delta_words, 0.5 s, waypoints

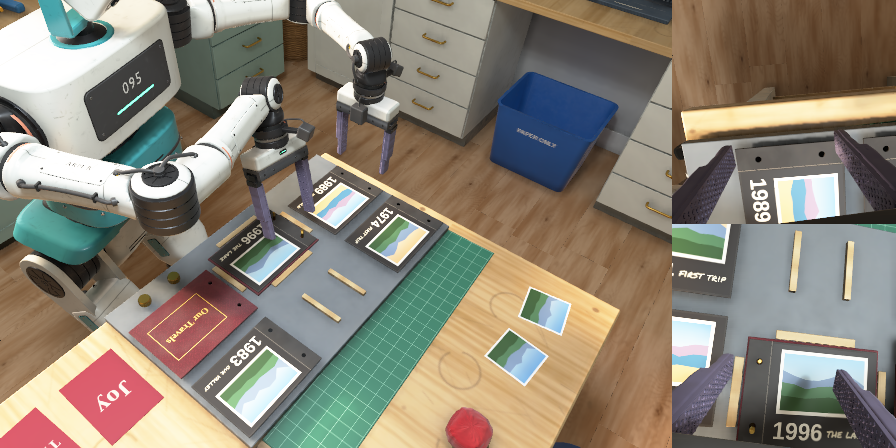R -68 789 750, 18 94 -28, -64 -10 -76, 105. L 87 799 960, -1 100 0, 82 1 -57, 104. Base. Camera 880, 2 73 68, 100 -3 0

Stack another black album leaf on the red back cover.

R left 3 away 7 tipnear 1 ccw 2 tipleft 1 L right 7 away 1 cw 3 B500500500
